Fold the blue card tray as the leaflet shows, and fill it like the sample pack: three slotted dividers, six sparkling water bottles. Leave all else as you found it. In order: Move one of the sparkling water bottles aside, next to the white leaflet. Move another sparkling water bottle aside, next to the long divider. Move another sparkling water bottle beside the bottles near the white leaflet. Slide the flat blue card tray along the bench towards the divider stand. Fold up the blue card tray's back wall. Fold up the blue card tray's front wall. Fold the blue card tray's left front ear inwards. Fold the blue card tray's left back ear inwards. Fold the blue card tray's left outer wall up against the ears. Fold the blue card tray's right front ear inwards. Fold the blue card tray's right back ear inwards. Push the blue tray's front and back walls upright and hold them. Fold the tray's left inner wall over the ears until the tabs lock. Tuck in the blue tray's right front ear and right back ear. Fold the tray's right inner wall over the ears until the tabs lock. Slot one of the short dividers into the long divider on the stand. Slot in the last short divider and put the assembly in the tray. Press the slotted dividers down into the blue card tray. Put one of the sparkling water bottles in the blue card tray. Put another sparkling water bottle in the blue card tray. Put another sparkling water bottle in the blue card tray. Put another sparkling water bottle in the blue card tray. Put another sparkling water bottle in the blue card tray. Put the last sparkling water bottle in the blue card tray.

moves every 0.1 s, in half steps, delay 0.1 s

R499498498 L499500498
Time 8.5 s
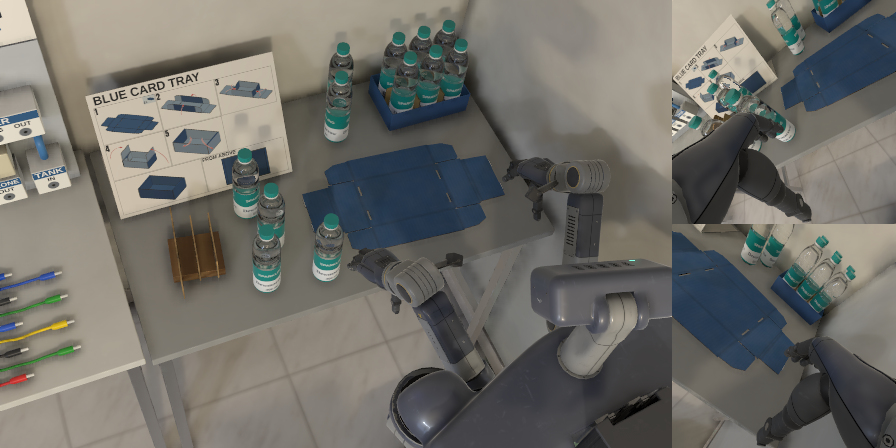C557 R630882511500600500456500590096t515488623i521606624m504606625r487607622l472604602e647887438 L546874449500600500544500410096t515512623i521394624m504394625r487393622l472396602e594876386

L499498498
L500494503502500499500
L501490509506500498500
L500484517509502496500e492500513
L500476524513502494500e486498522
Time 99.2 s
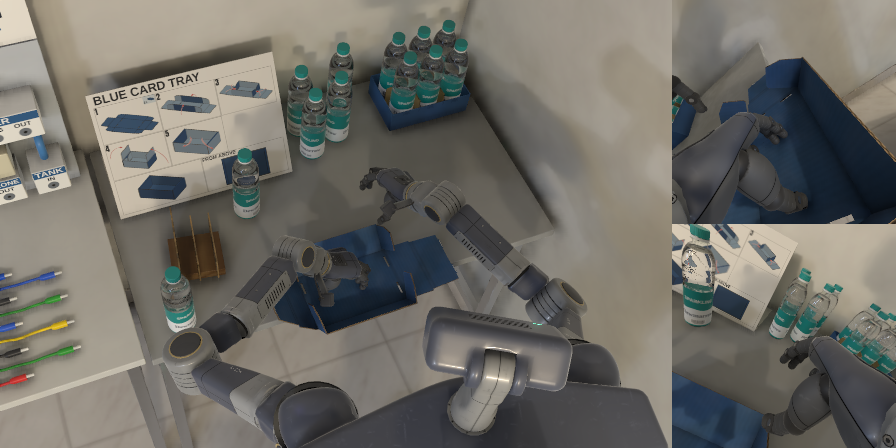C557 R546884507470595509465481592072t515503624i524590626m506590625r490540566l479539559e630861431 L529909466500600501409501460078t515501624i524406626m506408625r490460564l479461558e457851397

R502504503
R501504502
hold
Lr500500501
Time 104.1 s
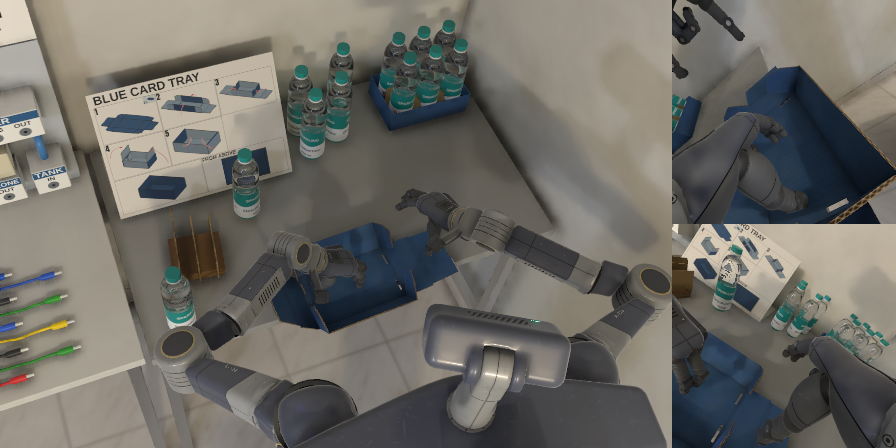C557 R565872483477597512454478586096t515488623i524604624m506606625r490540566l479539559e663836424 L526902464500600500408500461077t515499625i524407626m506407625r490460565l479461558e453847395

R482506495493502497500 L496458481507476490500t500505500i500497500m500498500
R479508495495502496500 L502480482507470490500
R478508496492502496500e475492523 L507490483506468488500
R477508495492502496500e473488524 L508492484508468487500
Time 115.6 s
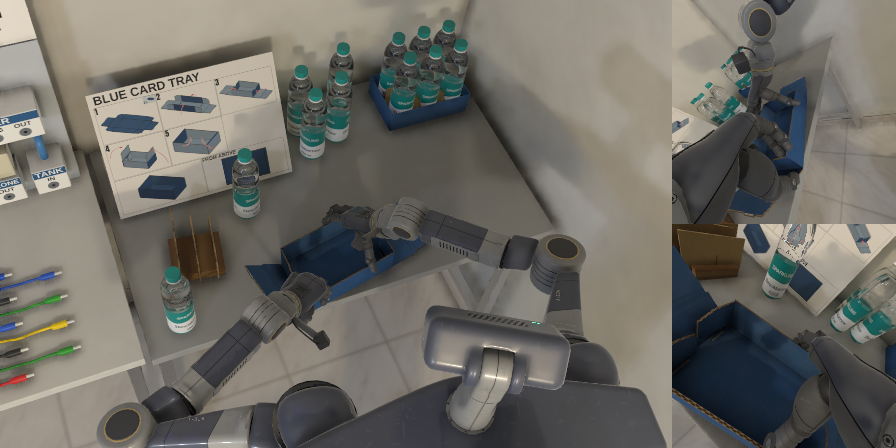C557 R533901488491599489437503578096t516466609i521626610m504626611r487622612l471618592e626840442 L511884440510599513444517419029t515475624i524431626m506431626r490460566l479461559e436836358

R495502513501482502500t498504502 L471486479490528510500t500505500i500496500m500495500
R495502513501484502500 L452490480492520506500t500506500i500495500m500494500
R496502512503484500500 L436496482498510501500e498508445
R497504510503486500500 L428504488507494495500e503524424
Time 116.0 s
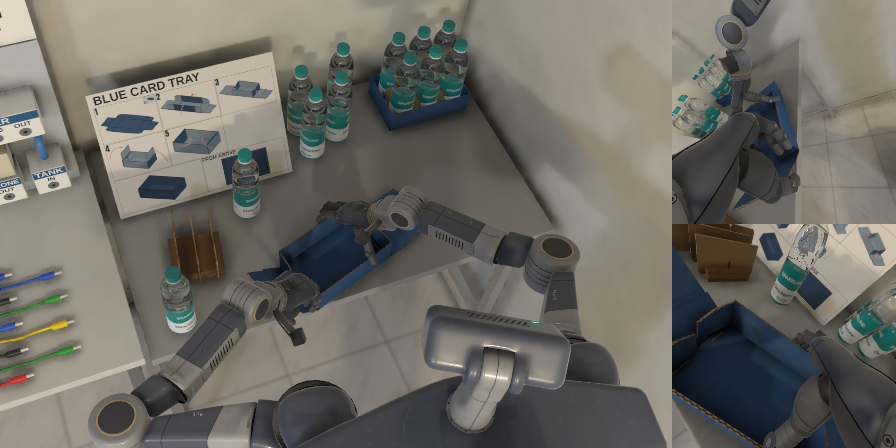C557 R531901491492599488429503570096t516465608i522626610m504626611r488622612l471618592e623840442 L505881436505600505429507430034t515478624i524429626m506429626r490460566l479461559e434828355

R497506507501490502500r500498501 L428510495510482490500e510534420
R500510503 L443510499509482491500
R503514500 L463508499505486494500
Rt499504503 L484504499
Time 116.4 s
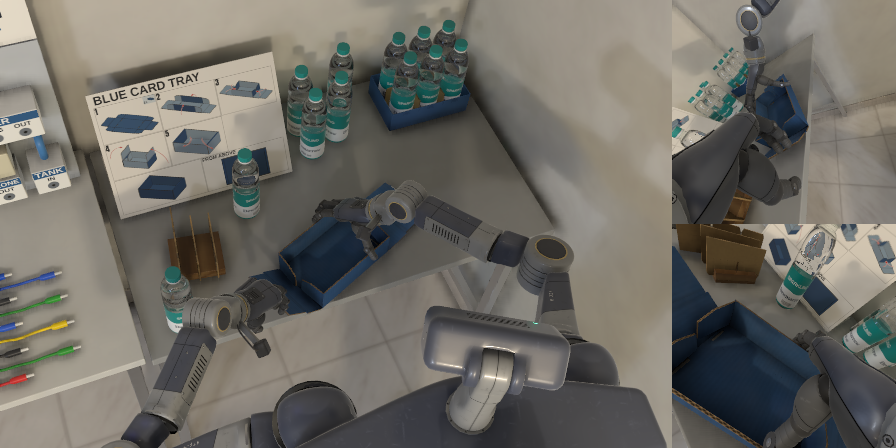C557 R530901492493599487423503564096t515465608i521626610m504626611r488622612l471618592e620841442 L488882434509599511435515426040t515481624i524426626m506425626r490460566l479461559e436834339

hold
Ri500499501 L501500502500500500500
hold
Rt498504503
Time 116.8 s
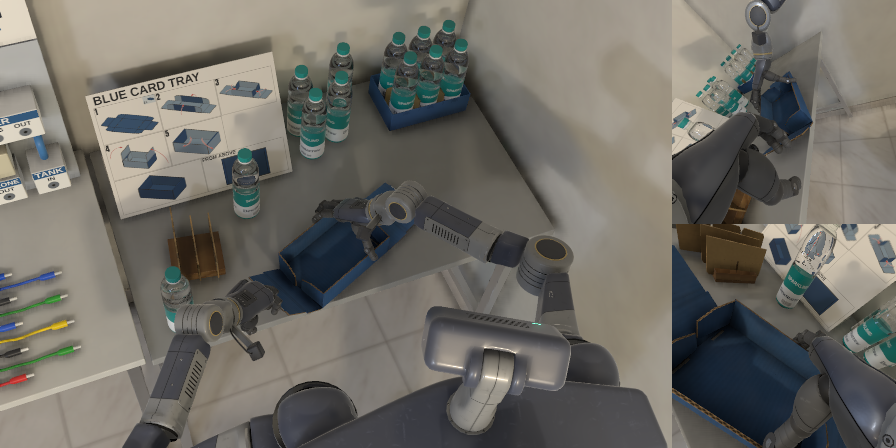C557 R530901492493599487423503564096t516465608i522627610m504626611r488622612l471618592e620841442 L486883434511599513437516424040t515481624i524426626m506425626r490460566l479461559e437836337

hold
hold
Rt497504502
L503500500
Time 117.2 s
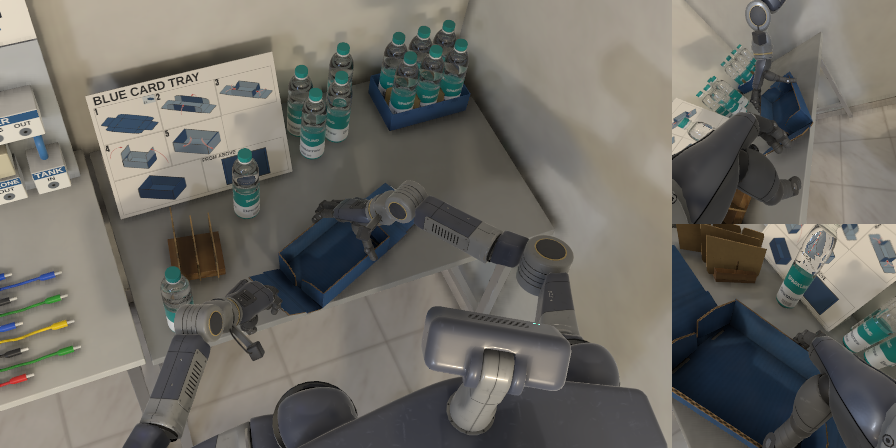C557 R530901492493599487423503564096t516465608i521627610m504626611r488622612l471618592e620841442 L486883434511599513437516424040t515481624i524426626m506425626r490460566l479461559e437836337

hold
L503498500
hold
hold
L492500506500504500500
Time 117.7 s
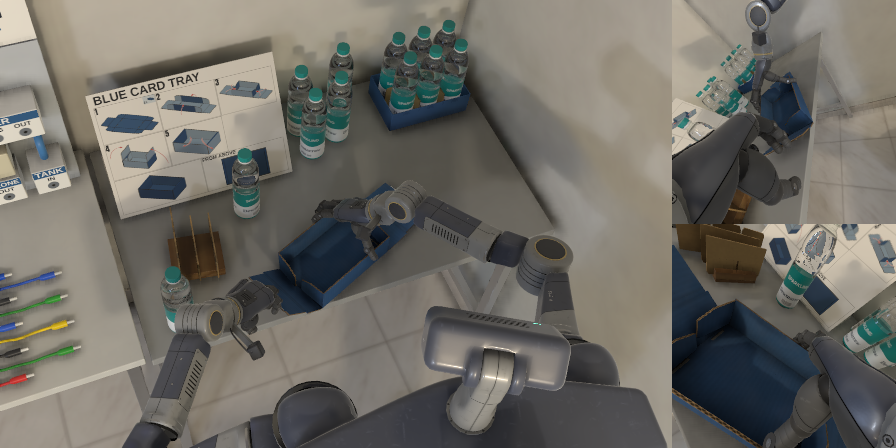C557 R530901493493599487423503564096t516464607i521627610m504626611r488622612l471618592e620841442 L486883435511599513437516424040t515481624i524426626m506425626r490460566l479461559e437836337

Ri501499500 L479500515500512500500
L477518519505514497500
L481550518512514489500
Ri500499501 L492570516517508483500e533584491
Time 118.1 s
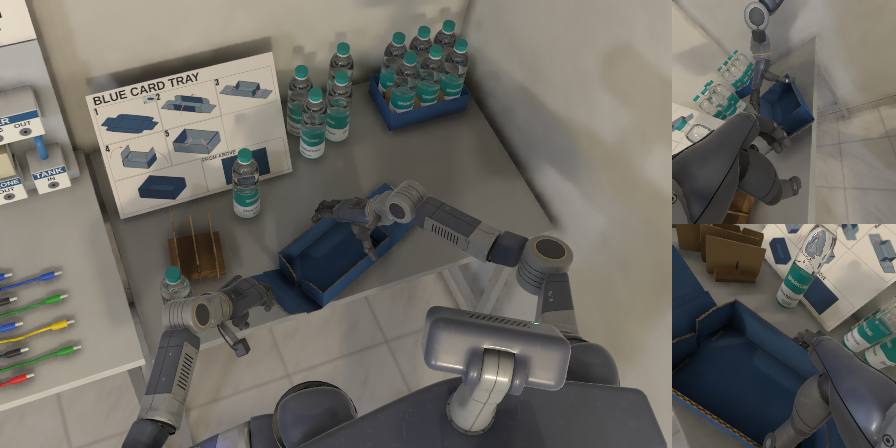C557 R530901493493599487423503564096t516464607i522627609m504626611r488622612l471618592e620841442 L482886438514598514432520430040t515481624i524426626m506425626r490460566l479461559e437839339

L506574513517502483500e538582488
L520546518514500488500e528558502
L532506529
Rt498505504 L541478537
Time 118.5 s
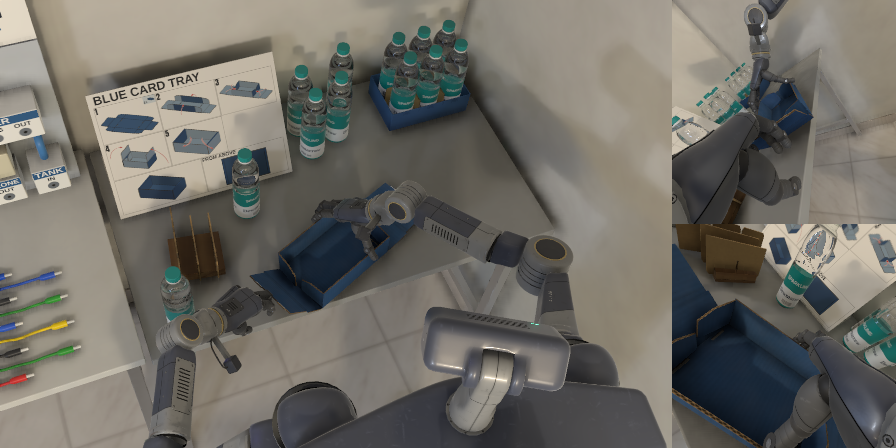C557 R530901493493599487423503564096t515464607i522627610m504626611r488622612l471618592e620841442 L484898442525594525433535434040t515481624i524426626m506425626r490460566l479461559e445856338

L545468539
L546466541500500500500
L547466543e487478558
Rt497504502 L547470543502500499500t500501500i500498500m500499500e490476559
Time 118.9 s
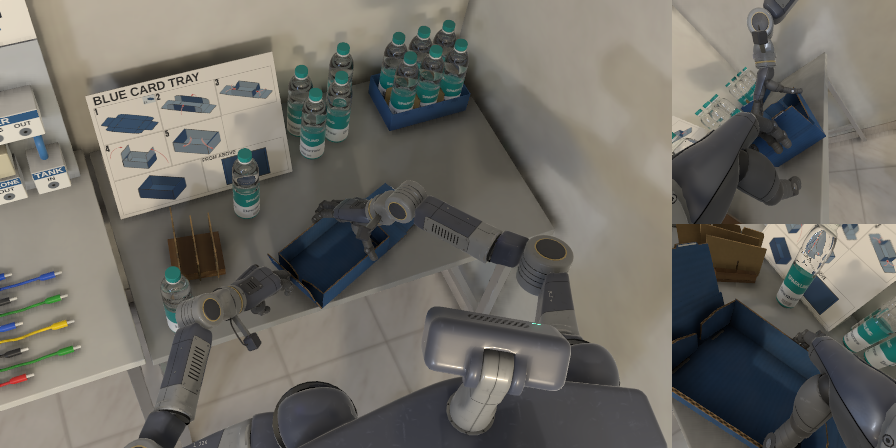C557 R530901492493599487423503564096t516465609i522627610m504626611r488622612l471618592e620841442 L493892452525594524433535435040t515481624i524426626m506425626r490460566l479461559e442854348

L547472543503500498500t499500500i500499500m500500499e496484557
Rr500498501 L547480543503500498500t500503500i500496500m500495499e502492555
R503510500 L547492543505500497500t500501500i500500499m500497500e508500553
L541506537505500497500t500504500i500497500m500493500
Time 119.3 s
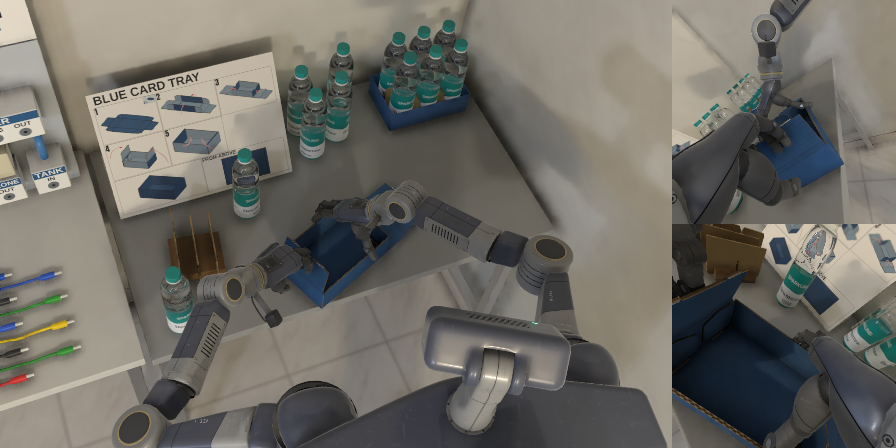C557 R530901492493599487423503564096t515464607i522627610m504626611r488622612l471618592e620841442 L504887461527593526433537435043t515482624i524423626m506425624r490460566l479461559e441850361

L532520529503500498500t500501500i500500499m500496501
Ri500499500 L525530522500500500500i500498501
L522536517496500505500t500499500i500498501
L516534513489500512500
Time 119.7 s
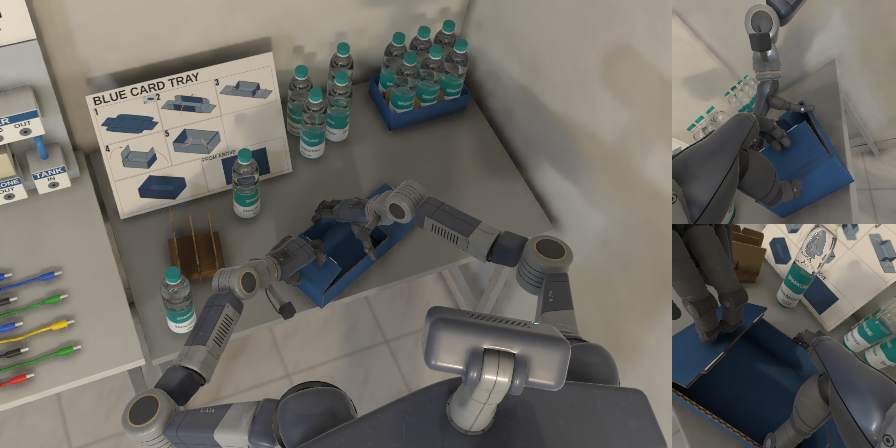C557 R530901492493599487423503564096t515464607i522627609m504626611r488622612l471618592e620841442 L510892468528592527434538436046t515484624i523424625m506421625r490460566l479461559e443852369

L510528507479500519500i501497500
L508522504476500525500m500501500e497428568
L508520504475500527500m500502500e505428570
L508518504474500528500m500502500
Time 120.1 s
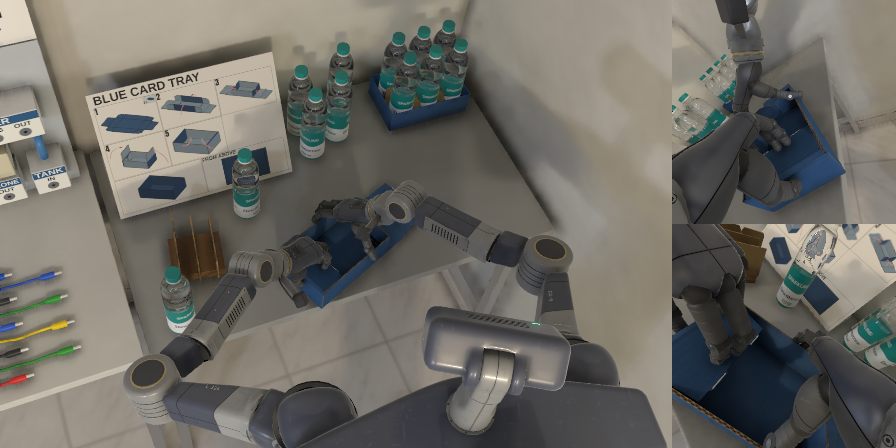C557 R530901492493599487423503564096t515464607i522627609m504626611r488622612l471618592e620841442 L511898469513598512429518432047t515483624i524422626m506422625r490460566l479461559e443843380

L506516505475500527500t500499500i499501500
L506514505475500527500t500494500i499503500m500502500
L505516504475498527500t501492499i499504500m500503500r500500498l500500499
L504518502477500526500l500500498
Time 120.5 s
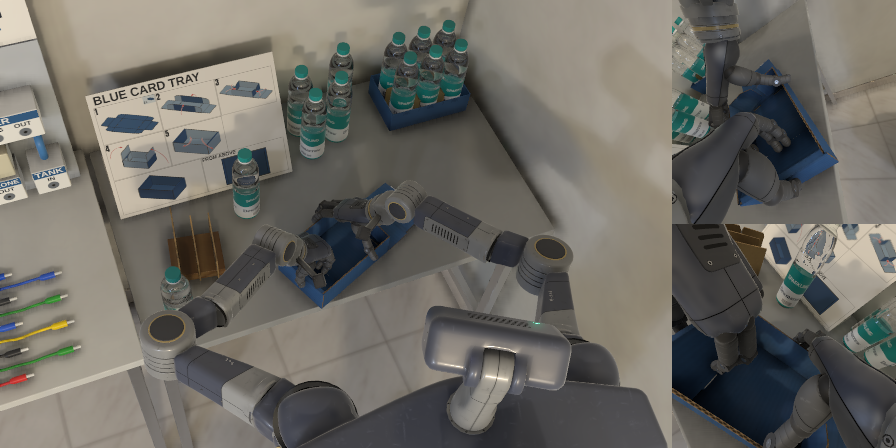C557 R530901492493599487423503564096t515464607i522627609m504626611r488622612l471618592e620841442 L512901469492599492429489431044t515482625i523423626m506424625r490460566l479461559e448831395

L503520500477500523500t500492499i500503500m500503500r500500498
L500518497486500515500t500491499i500503499m500503500r500499498e528490529
L494514492498500501500t500490498i500504499m500504499l500500499e500502500
L492510489505500494500t501489498i500504499m500504499r500499498e482508481
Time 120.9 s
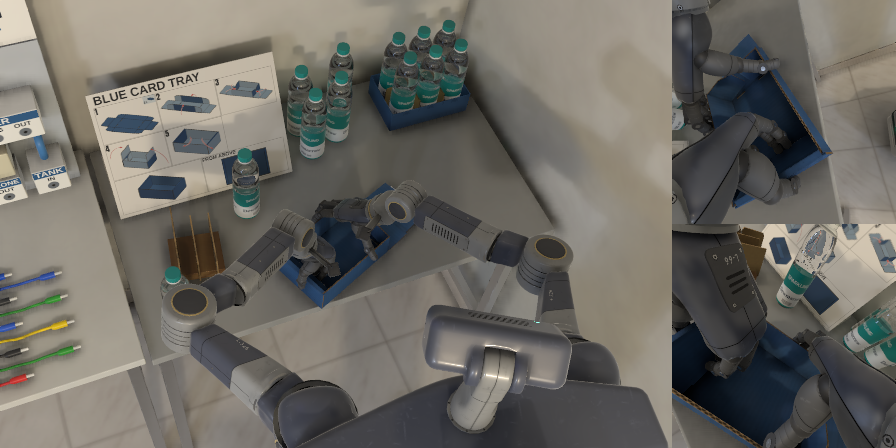C557 R530901493493599487423503564096t515464607i522627609m504626611r488622612l471618592e620841442 L511904469479596479432471433036t515479624i523427625m506427625r490459563l479461557e456827405

Rt498505503 L492506489507500493500t501490498i500504499m500505499l500500499
L493502490509502491500i500506499m500506499
Rt498505504 L495500493511502488500t500494499i499507499m500506499r500500499l500499499
Rt498506504 L495498493512500486500t500493499i499507499m500506499
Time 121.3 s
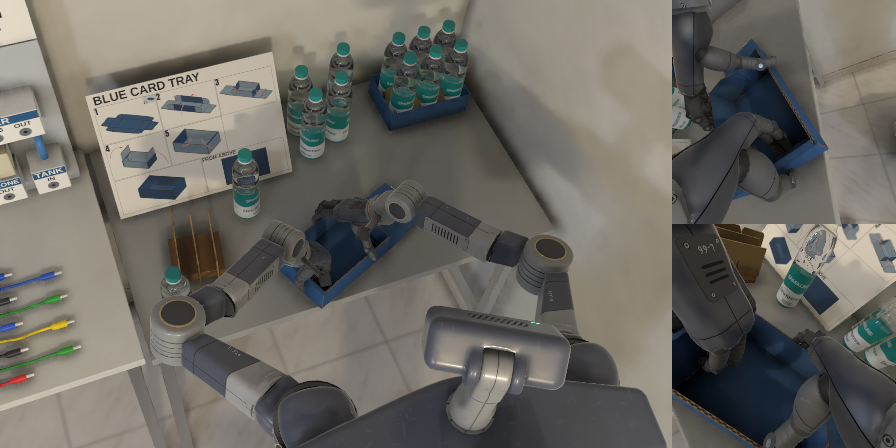C557 R530901493493599487423503564096t516464607i522627609m504626611r488622612l471618592e620841442 L509905467485598486430479432024t516470622i523431624m506431624r490459562l479460556e452828401

L495496493514498485500t500492499i499506499m500505499r500500499l500500499
L497496495514500485500t501490498i500506499m500506499
L495498496514500485500t501489497i500507499m500506499r500500499
L495498496516500484500t501488497i500507499m500506499l501500499
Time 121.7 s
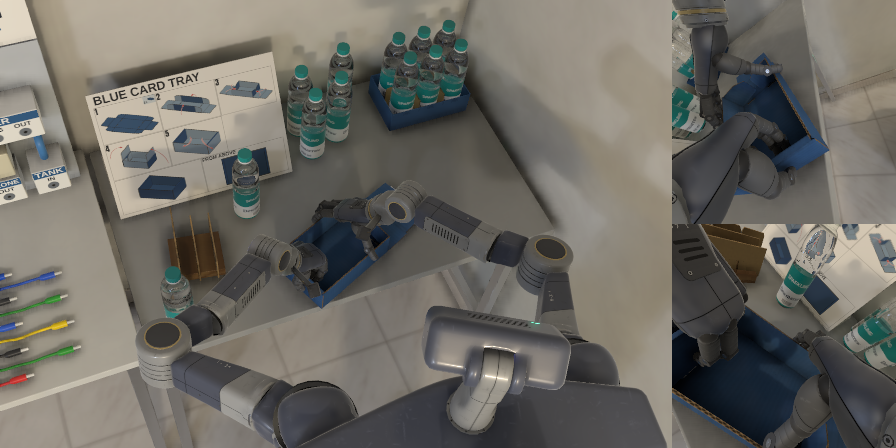C557 R530901493493599487423503564096t516464607i522627609m504626611r488622612l471618592e620841442 L509905467496600496428494431016t515467623i523436624m506436623r490459561l478460555e447833392

L497498495516500484500t501486496i499507499m499506498
L498498497512500486500t501485495i499507498m499507498r500500499l500499499e490524468
L498496497509498489500t501483494i499508498m500507498
L499496498506498491500t501482494i499508498m500507498
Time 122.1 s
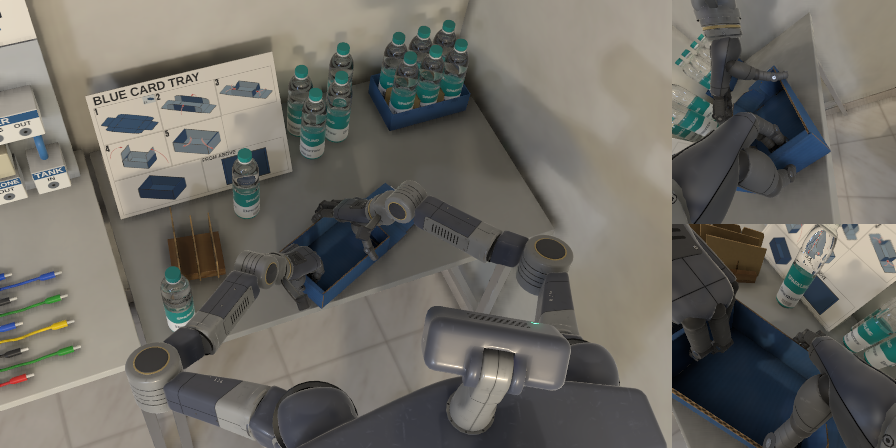C557 R530901493493599487423503564096t516464607i522627609m504626611r488622612l471618592e620841442 L508904466506600507428509431008t516464623i523441624m506441623r490458560l479460554e443839384

L499494498505500494500t501481493m500506498l500500499
L500494500504500495500t501479492i499507498m499507498r500500499
Lt501479491i499509497m499509496
Lt502477491i499510497m500510496r500500499
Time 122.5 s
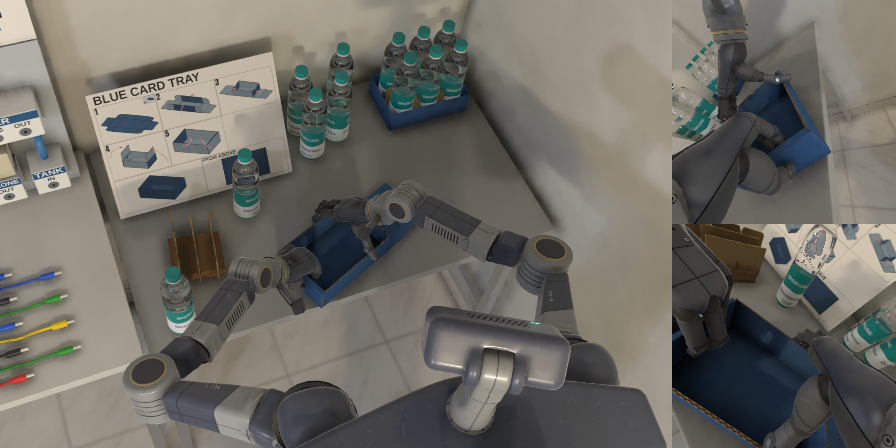C557 R530901493493599487423503564096t516464607i522627609m504626611r488622612l471618592e620841442 L508904466510599510429514431005t515462623i522443624m506442623r490458559l478459553e443842380

Lt502476489i499511496m500510495r500500499
Lt502474489i499512496m500511495l501499499
Lt502473487i498513495m499512494r500500499
Lt502472487m499513494
Rt499503502i501500500r500499500 L504498499497500502500t502475489i498511496m499511495r499499498l500500499
Rt500499500i500501500r500501500 L504498502491500509500t501480492i499508497m499508496
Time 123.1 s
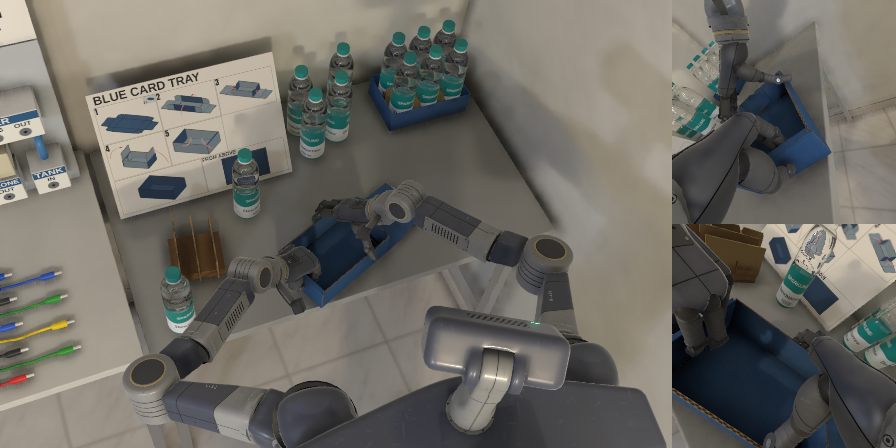C557 R530901493493599487423503564096t516464607i522627609m504626611r487622612l471618592e620841442 L508904466510599510429514431004t515462623i523443624m507443624r490458558l479458552e443842380

R504508499t500499499i500501499m500502499r500502499l500502498 L503502505491502511500t500484494i499506498m499506497
R503506498t499499499m500502498 L503506505493500510500t500486495i499505498m499505498
Rt498500499l500501499 L503512500495500506500t500488496i500503499m500504499
R502504499 L502520499t500489496m500503499
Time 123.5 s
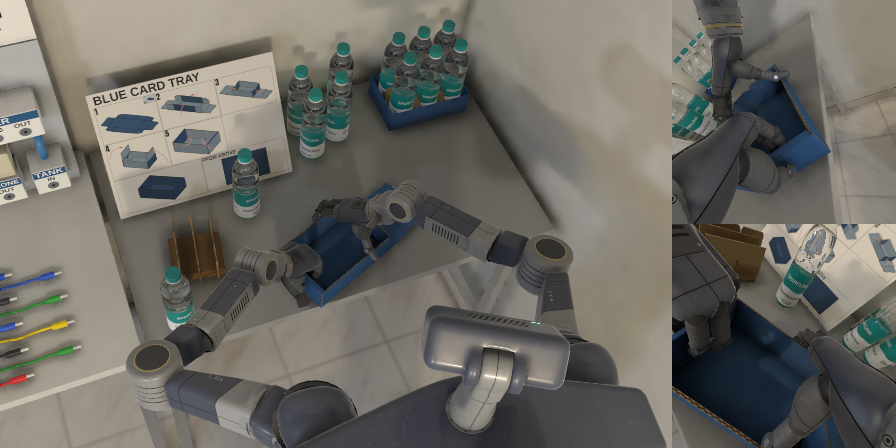C557 R530901493493599487423503564096t517463606i521628608m504626611r487624611l471619591e620841442 L508904467505600505428507431004t515463624i523444624m506443624r490457556l478459551e444838385

L499524498t500490497i500502500m500502500
L499530498
L500536497t501490497i499502499
Rr501499500 L499540496m500501499
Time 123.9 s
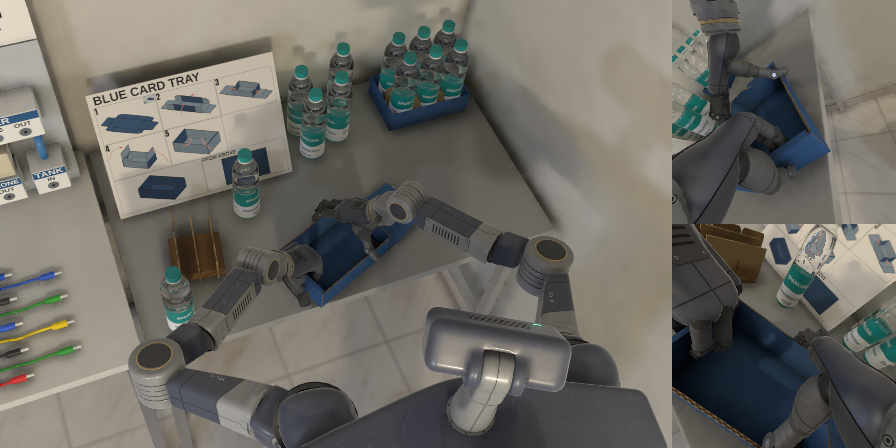C557 R530901492493599487423503564096t516463605i521629608m504628609r487624611l471619590e620841442 L509905467503600504428505431006t515465624i524444625m506444624r489456555l478459551e444839386

L499540496t501489497
Rr501498500 L498540494
Rt499500501r500499500 Lt501489497
hold
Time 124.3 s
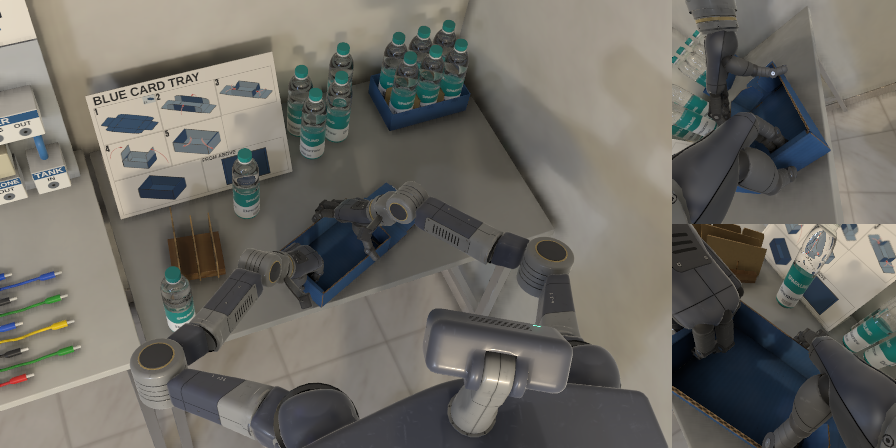C557 R530901492493599487423502564096t516463605i521629608m504628609r488623611l471619590e620842442 L509906468502600506428505431006t515466624i523445624m506445623r489457554l478459551e445839387

Lr500500502
Rt497500500
Rr500501500
R501496502501502502500t497501500 L498528494t501481494i500503499m500503499r500500503
R500482500503506500500t497501500 L498518494t503472489i499508497m499507497e502504499
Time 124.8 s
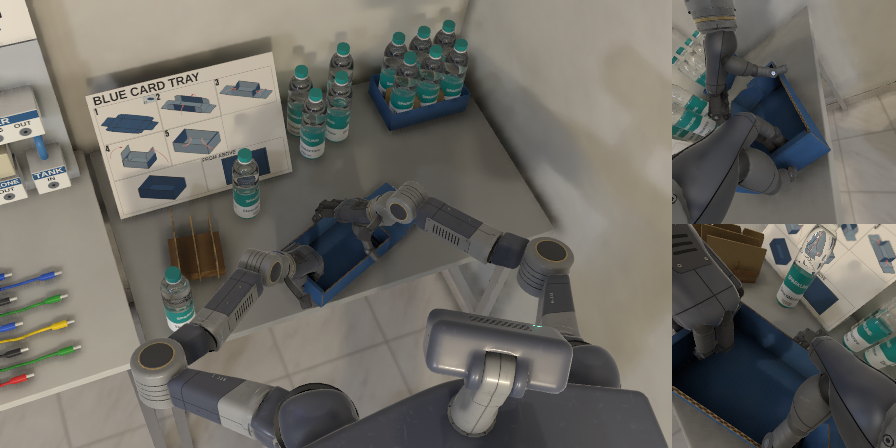C557 R530901492493599487423503564096t515462606i522628608m504628609r488623611l471619590e620842442 L509906468501600506428505431007t515467625i523445624m506445623r490457554l478459551e445839387

R500462500503510500500 L497506495t503471487m499508496
R500444497501514502500t502500500 L498494497t503471487i498509496r500500502
R502436496500512500500t503499500e510460507 L499490496t503472488i498510496m500509496
R502434496500508500500t503500500i500501499m500502499r500507494l498506493e506456508 Lt502474488i498512495m500510495
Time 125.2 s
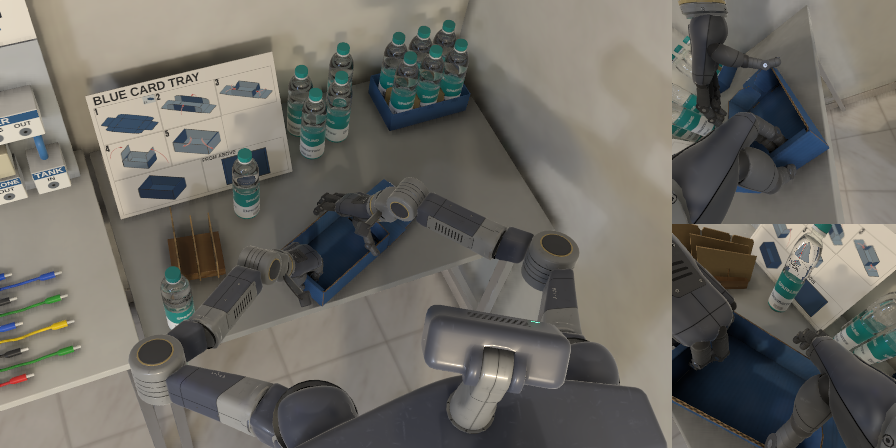C557 R530894493492599489428502569096t513463606i522628608m504628609r488624610l471619590e623837443 L508905468502600504428504431004t516463624i523444624m506444623r490456555l478459551e444838387

R510438493501500502500l498505494 Lt502474489
R526448492501492502500m500502499l498505495
R548464488504482502500 L500498500500506500500
R572482484507472503500i499501500l500501499 L497498502500514500500
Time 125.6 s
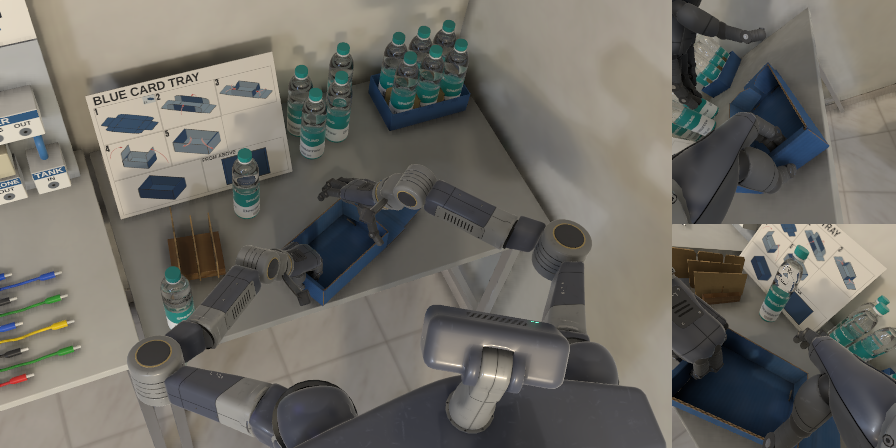C557 R533881492491599489428501570096t516463605i522629607m504629608r488631605l469625584e627830444 L508904467503600503428504431004t516463624i524444624m507444624r490457556l478459551e444838386

R584494480506468505500 L494498502500520500500
R585498479506466505500e571528465 L491498501500526500500
R584498477508466504500e562526463 L490498502500530500500
R583498478508466504500e556528461 L491498504500530500500
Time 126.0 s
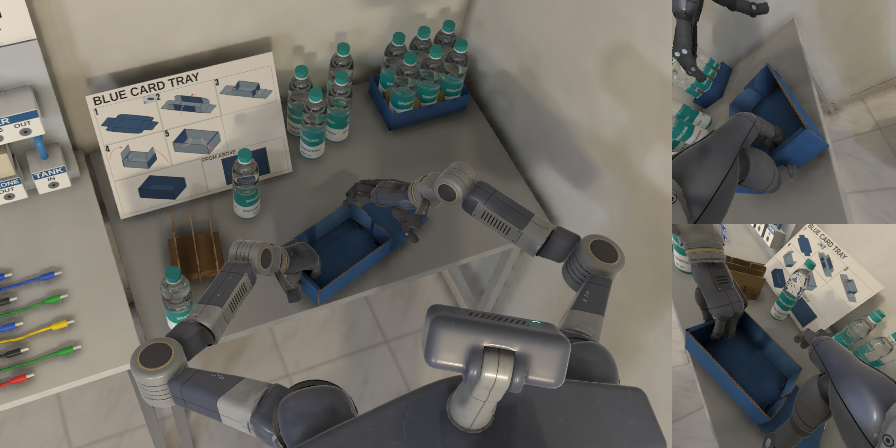C557 R547878489490599492416496554096t516463605i521630607m504630608r488631605l469625583e643835437 L507904468503600503420504440004t516463624i524444624m507444624r490457556l478459551e445841387

R584498480506466505500e548528461 L493498505500530500500
R584498480506466505500e541524464 L495500506500530500500
R584498480507468503500e535520466 L495500506500530500500
R584496480507468503500e530514469 L497498507500530500500
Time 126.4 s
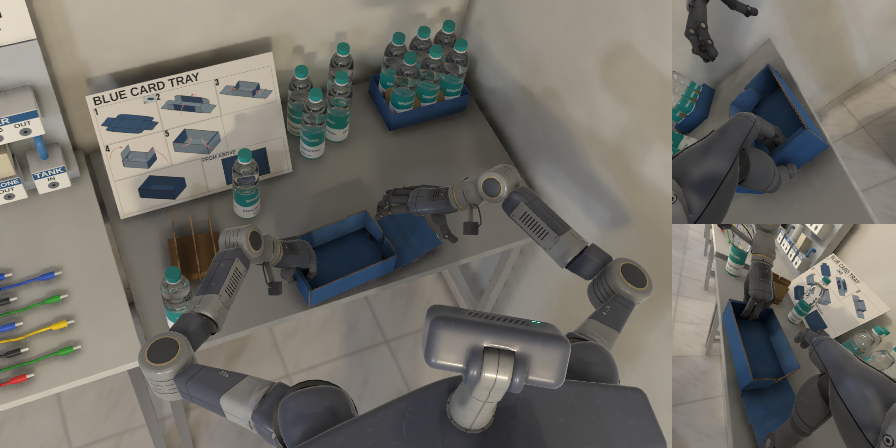C557 R568878484487599496404488527096t516463605i521630607m504630608r488631605l469625583e655841428 L505904469504600501407504462004t516463624i524444624m507444624r490457556l478459551e449843391

R581498480508468504500e525512473 L497498507500528500500
R579498481508468504500e521508478 L499498508500528500500
R564498484504474502500e514502485 L500502507500524500500
R546498489503480500500 L501508504500516500500
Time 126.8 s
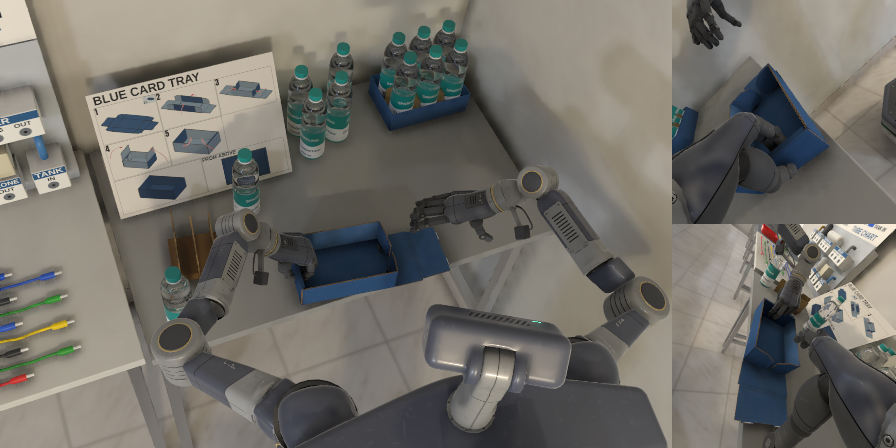C557 R587877481484599499401484502096t516463605i521630607m504630608r488631605l469625583e662844421 L504904471504600500401504484004t516463624i524444624m507444624r490457556l478459551e454843398

R527500493503488500500 L498508501500508500500
R509500496
L498502497500500500500
hold
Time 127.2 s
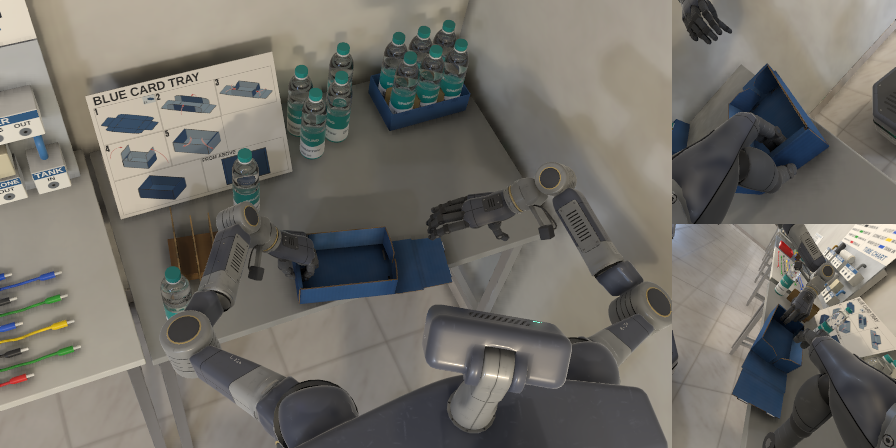C557 R594877479483599499402483492096t516463605i521630607m504630608r488631605l469625583e664844419 L504905472504600500400504492004t516463624i524444624m507444624r490457556l478459551e456843401

hold
hold
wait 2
R498500497
hold
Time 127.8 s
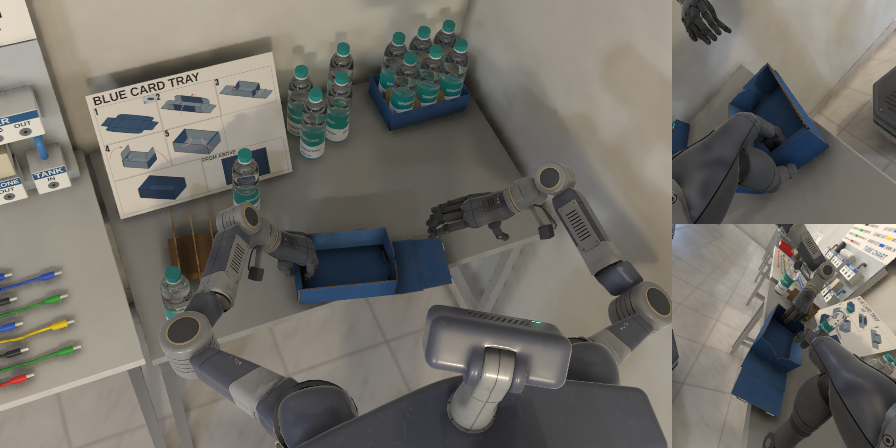C557 R593877479483599499402483492096t516463605i521630607m504630608r488631605l469625583e664844420 L504905472504600501400504492004t516463624i524444624m507444624r490456556l478459551e456843400

R499500498
hold
Rt499501501
Rt500503504i501496504m500499502r500497501
Rt503509509i502489510m501493507r499472510l501490510
Rt501517513i503485512m502485512r500430500l504458522
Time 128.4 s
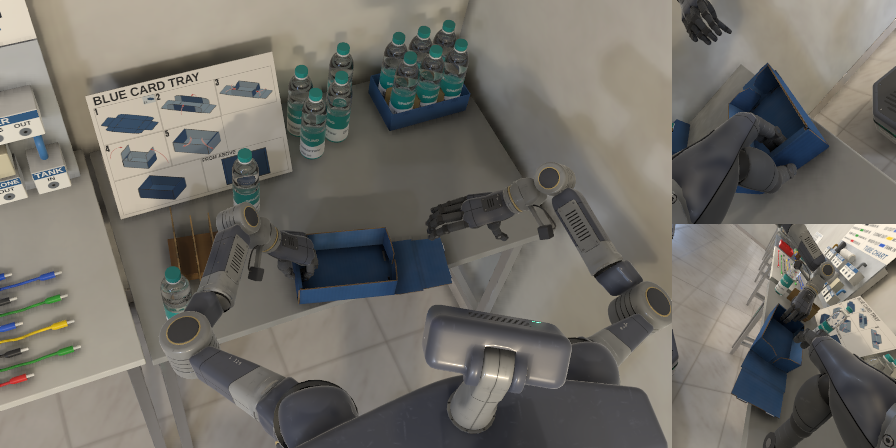C557 R593877479483599499402483492096t515464607i521629608m504630609r488630605l469625583e663844420 L504905472504600501400504492004t516463624i524444624m507444624r490456556l478459551e456843400

Rt501520513i502478514m502485512r502420473l508424505
Ri501485508m501484510r503444456l508428469
Rt500508504l505460456
Rt498503501l501490472
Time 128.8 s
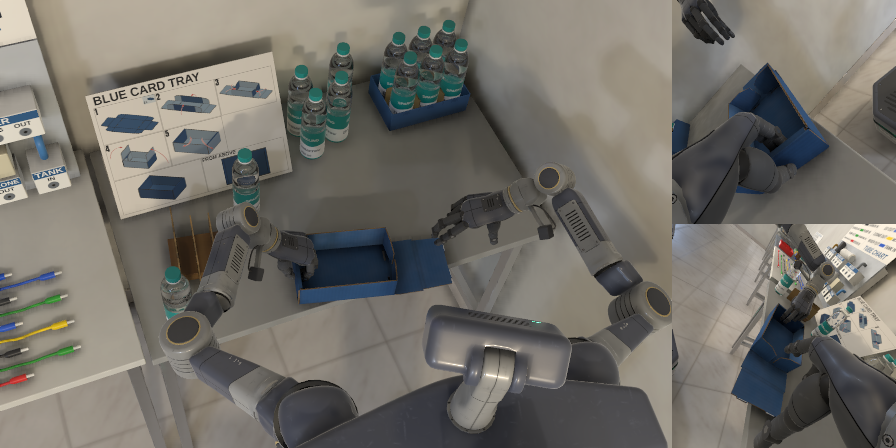C557 R593877479483599499402483492096t517484622i524608624m506613623r489545584l477548590e663844420 L504905472504600501400504492004t516463624i524444624m507444624r490456556l478459551e456843400

Rl500500491
Rt499506502i500498500m500494500r500500495l501500497
R500502503500498500500t500512502i500491500m500487500
R499506508t500512501m500488500
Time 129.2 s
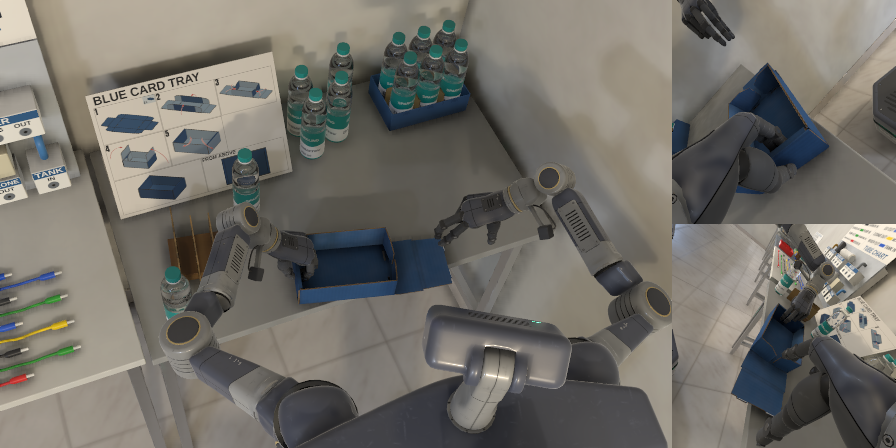C557 R593877479483599499402483492096t515488623i523600626m506606625r490540569l478539561e663844420 L504905472504600501400504492004t516463624i524444624m507444624r490456556l478459551e456843400

R496512512500496500500t500511500i500495498m500488500
R498518514500494500500t499509499i500493499m500488500
R498526511499496506500t500511500i500490500m500488500
R497532507499498508500t500512500i500488500m500488500
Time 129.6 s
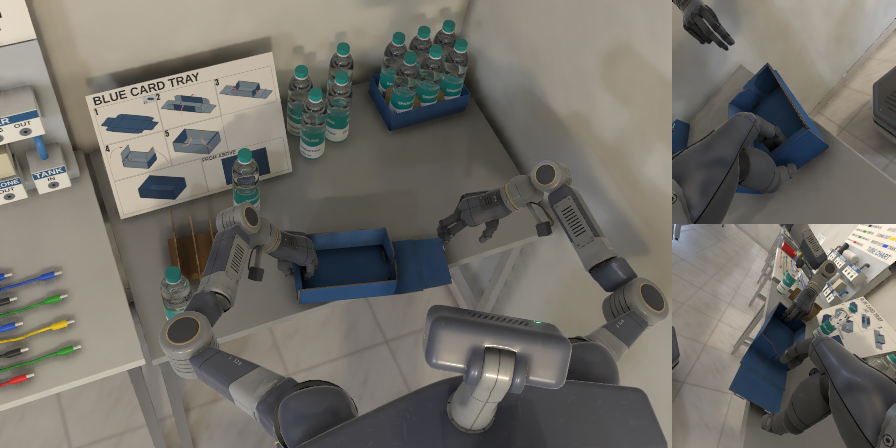C557 R593880482483599498402483489071t515504624i523590625m506589625r490540566l479539560e661845422 L504905472504600501400504492004t516463624i524444624m507444624r490456556l478459551e456843400

R497540502498498511500t500512500i500489500m500490500 Lt501475489i497513494m499511494
R496544498499498513500i500496500m500495500e488528494
R498542497499500513500t500502500i500496500m500497500e491526491
R499536498499500513500t500498500i500499500m501500500e490524493
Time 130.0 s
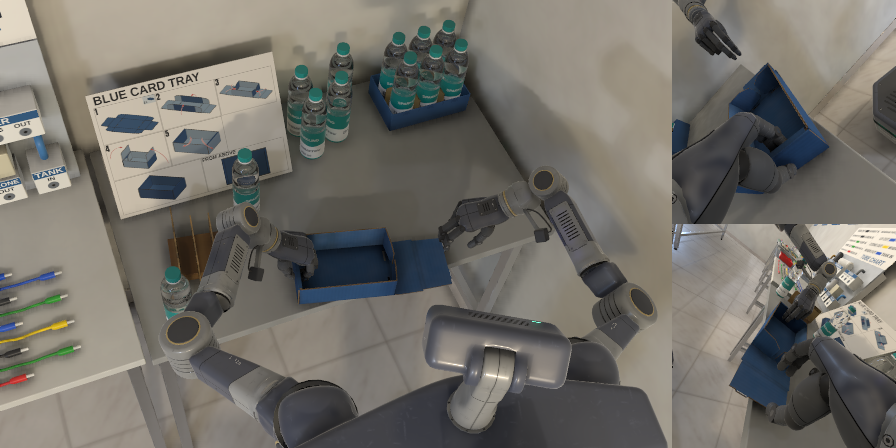C557 R592889483475597496404475487044t515517624i523577626m506576625r490540566l479539560e658850421 L504905472504600501400504492004t516463624i524444624m507445624r490456556l478459551e456843400

R497530500500500510500t501508499i500494499m500495499r500500498l500500499
R496524498500500507500t500502500i500499500m500499500r500500499
R498518497499500506500t500510499i500495499m500495499r500500499
R496512498499500506500t499498500i500501500m500502500r500500501l500500501
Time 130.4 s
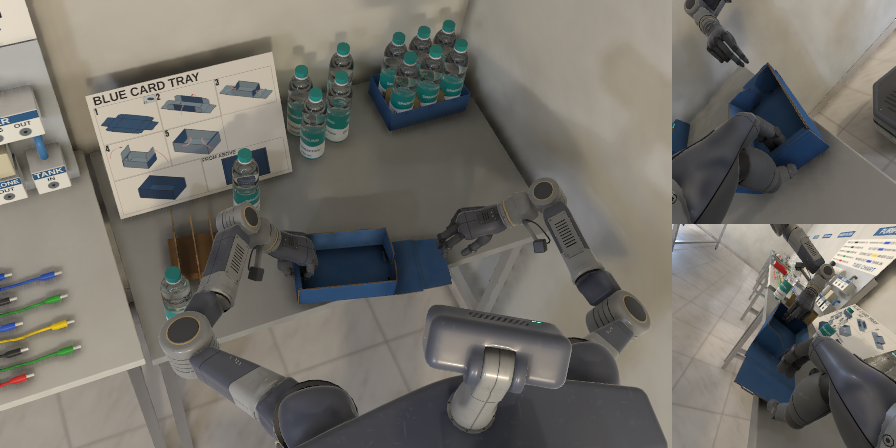C557 R591896483467594496406467488036t516521624i523573625m506573625r490540565l479539559e656855420 L504905472504600501400504492004t516463624i523444624m507445623r490456556l478459551e456843400

R483500497
R467490494m500503501
R450480491
R440472491e492492513
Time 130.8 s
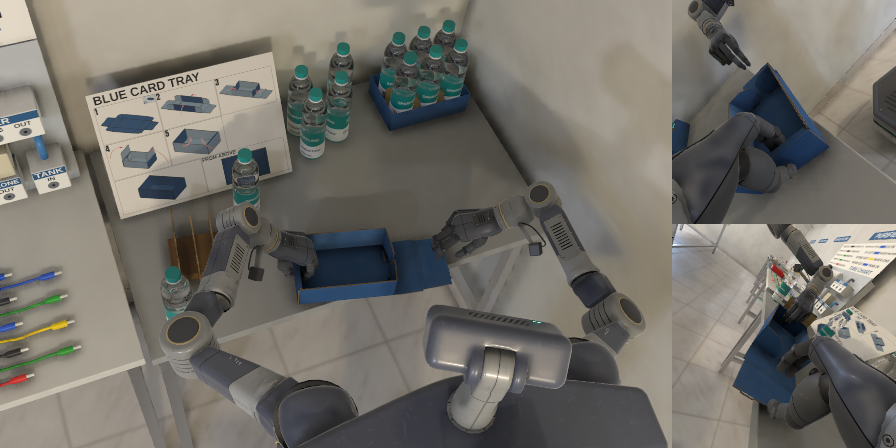C557 R587897483465594495407465488039t515520624i523574625m506574625r490540566l478539560e654857420 L504905472504600501400504492004t516463624i523444624m507445623r490456556l478459551e456843400

R438468492
R438468492t500498500i500502500m500501500
R437470491500500503500
R437476491501502504500t501496500i500504500m500503500
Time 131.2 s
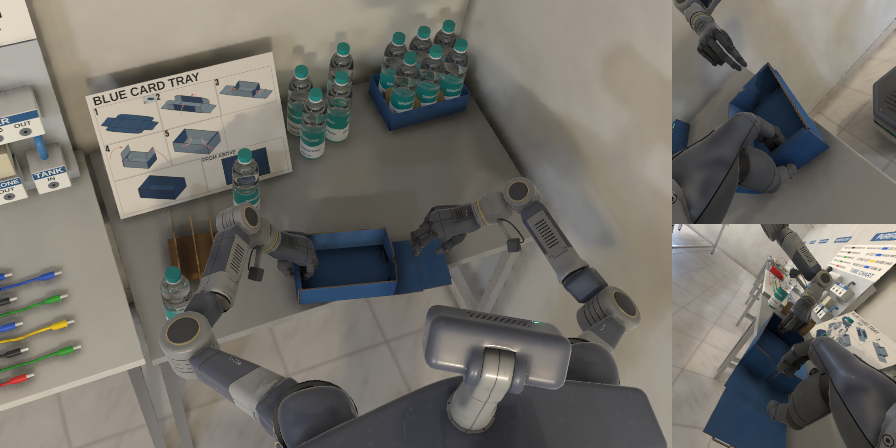C557 R574890481465594495407465488040t514519624i523574625m506575625r490540566l478539560e652856423 L504905472504600501400504492004t516463624i523444624m507445623r490456556l478459551e456843400

R437486491501502504500e479500515
R440496491499500506500i500503500m500503500e476500515
R451510493499500506500
R464522494t500502500i501500500m500499499
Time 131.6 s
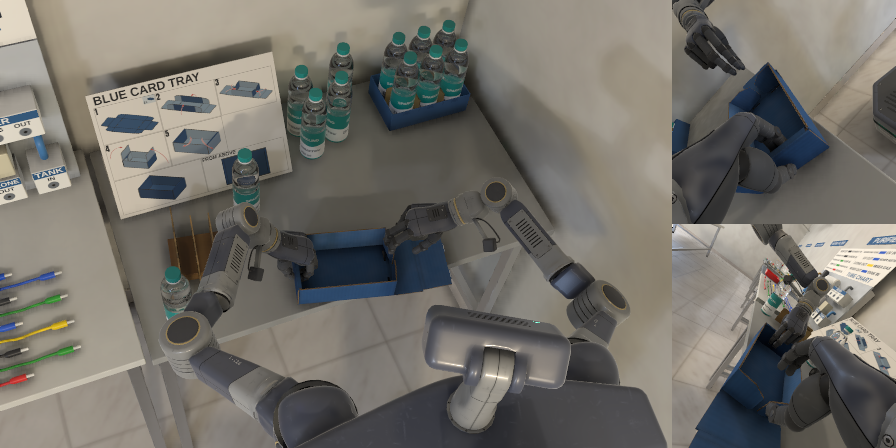C557 R560887479462592495408462489047t515516624i523578625m506578625r490540566l478539560e647856426 L504905472504600501400504492004t516463624i523444624m507445624r490456556l478459551e456843400

R472530495502500499500t500507500i500497500m500496499r500500499l501500499
R477534495503500493500t500501500i500500501m500499500r500500499l501500500
R485530496503500480500t500507500i500497500m500497500l500500499
R490524497502500469500t500497500i501500500m500501500r500500501l500500501
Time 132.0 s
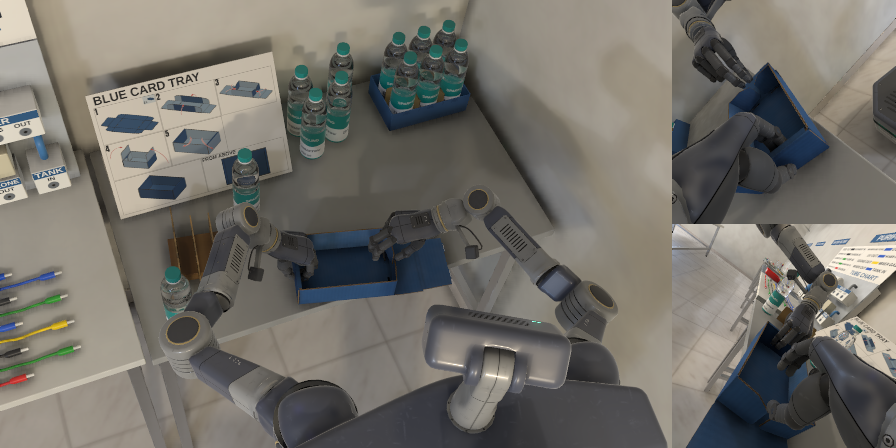C557 R553892478462592495408462488042t515519624i524577625m506576625r490540566l479539559e643858427 L504905472504600501400504492004t516463624i523444624m507445623r490456556l478459551e456843400

R493518497505500465500t500496500i500500499m500501500l500500501e487454534
R493518497506500464500t500492500i500501500l501500500
R493518497505500465500t500493501
R492518496503500463500t500498500r500500499
